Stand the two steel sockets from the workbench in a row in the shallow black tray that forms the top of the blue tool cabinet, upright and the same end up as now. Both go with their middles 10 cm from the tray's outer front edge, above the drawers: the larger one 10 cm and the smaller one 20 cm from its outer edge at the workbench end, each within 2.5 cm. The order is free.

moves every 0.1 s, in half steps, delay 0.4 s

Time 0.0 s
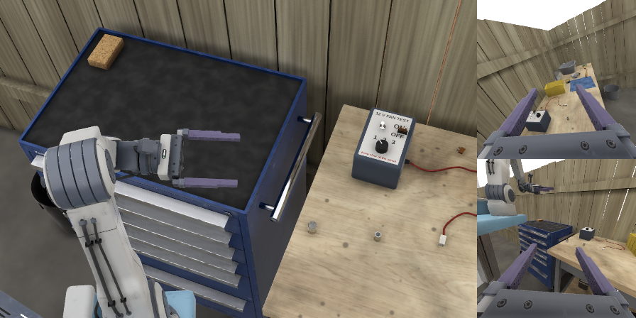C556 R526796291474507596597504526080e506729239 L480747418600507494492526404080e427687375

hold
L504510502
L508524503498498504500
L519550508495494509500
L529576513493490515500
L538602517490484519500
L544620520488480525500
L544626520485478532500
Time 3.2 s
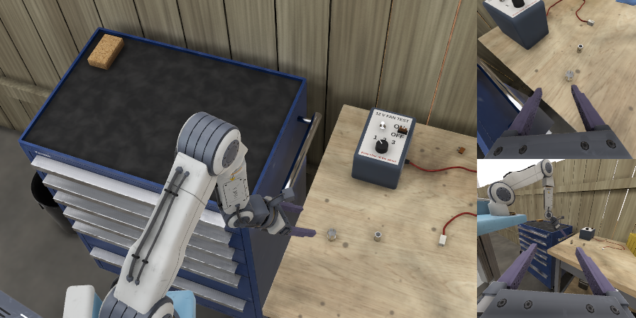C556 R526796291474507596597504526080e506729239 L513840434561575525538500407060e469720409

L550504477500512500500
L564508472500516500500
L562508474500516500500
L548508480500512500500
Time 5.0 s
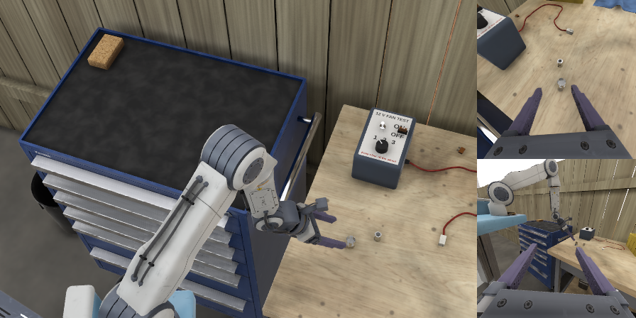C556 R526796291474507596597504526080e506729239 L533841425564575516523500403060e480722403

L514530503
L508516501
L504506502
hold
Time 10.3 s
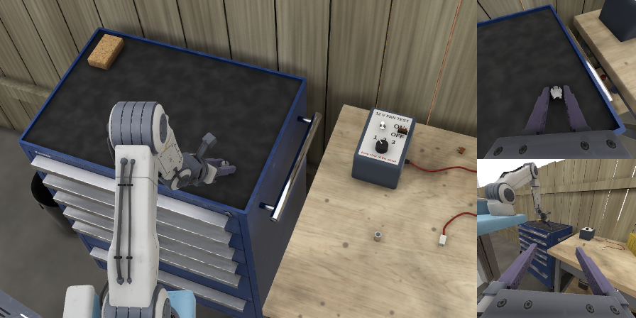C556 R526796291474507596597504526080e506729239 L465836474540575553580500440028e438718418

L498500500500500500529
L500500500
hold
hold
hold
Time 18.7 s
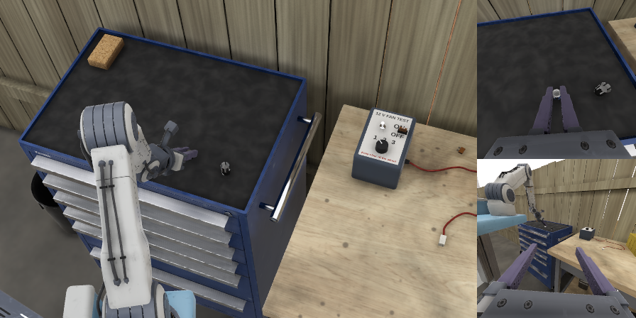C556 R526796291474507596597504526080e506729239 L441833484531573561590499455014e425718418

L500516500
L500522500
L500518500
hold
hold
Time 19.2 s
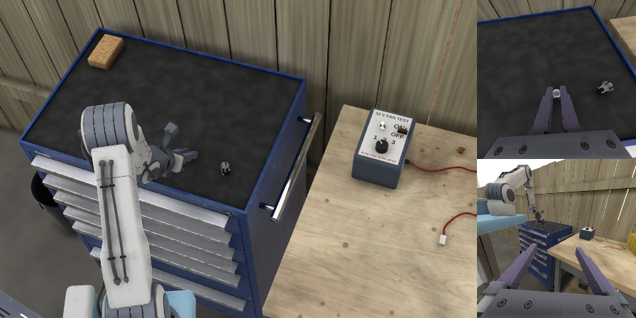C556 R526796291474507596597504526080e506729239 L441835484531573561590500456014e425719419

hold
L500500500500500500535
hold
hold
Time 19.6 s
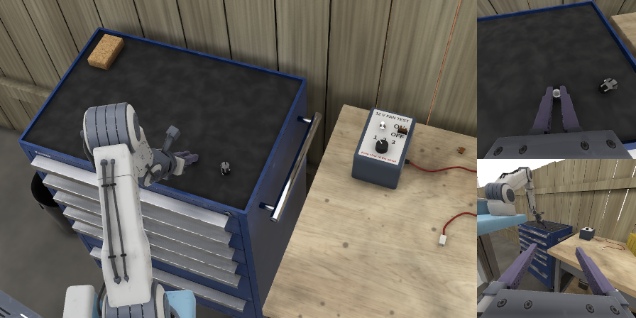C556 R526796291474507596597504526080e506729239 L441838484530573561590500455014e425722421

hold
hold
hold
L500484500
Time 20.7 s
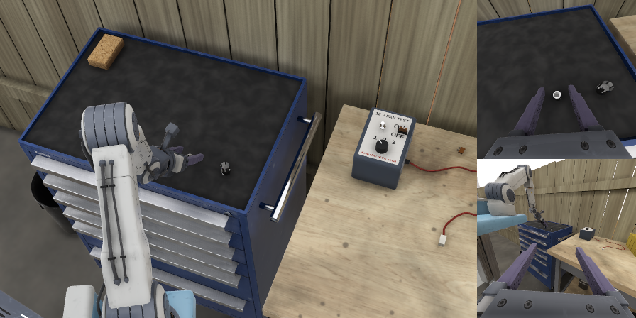C556 R526796291474507596597504526080e506729239 L441833484530573561590500455049e425718418

L497468492
hold
hold
hold
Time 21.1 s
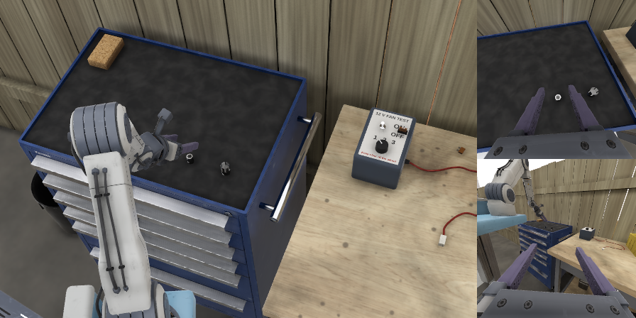C556 R526796291474507596597504526080e506729239 L440817482530573561590500456049e425706408

hold
hold
hold
hold
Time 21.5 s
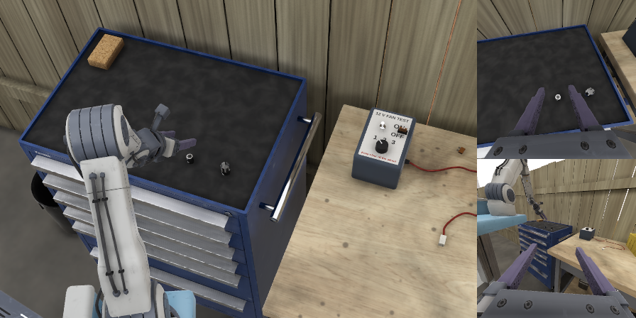C556 R526796291474507596597504526080e506729239 L440813481530573561590500456049e425703405

hold
hold
hold
hold
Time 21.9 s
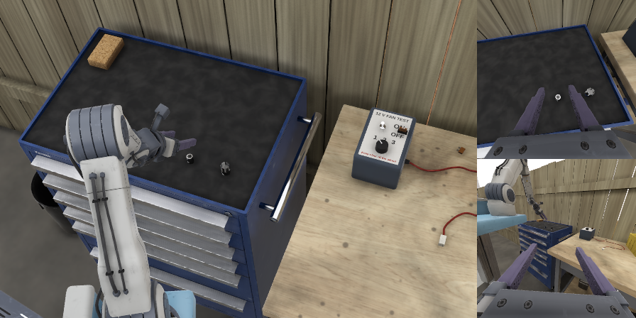C556 R526796291474507596597504526080e506729239 L440813481530573561590500455049e425703405

hold
hold
hold
hold
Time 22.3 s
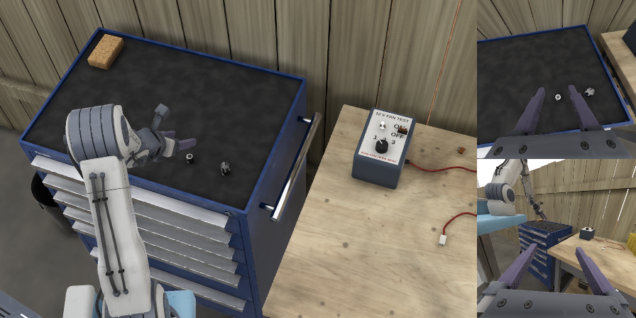C556 R526796291474507596597504526080e506729239 L440813481530573561590500455049e425703405

done
